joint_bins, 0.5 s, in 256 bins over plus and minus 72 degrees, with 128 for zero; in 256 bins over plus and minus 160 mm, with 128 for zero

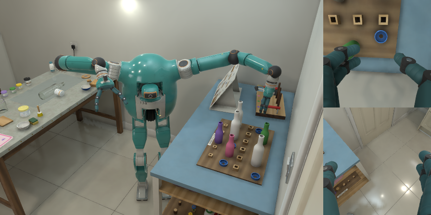R joints 115 88 -74 119 -95 60 -45, 532 -200 348, 72 27 -65, 35 -94 0, 126, tips 0 -75 146, 12 74 147, -12 74 147. L joints 84 108 -81 64 -65 89 123, 363 671 178, 6 -9 -99, -84 54 -10, 54, tips 0 36 145, 12 -35 147, -12 -35 146. Torso joints 466. Base. Camera 1725 -21 1037, -86 5 -51, 7 100 -1

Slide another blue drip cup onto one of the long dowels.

128 128 128 128 128 128 128 255 128 128 128 128 128 128 128 128 128 149 111 121 135 120 128 131 111 128 128 128 128 128 128 128 128 128 128 128 128 128
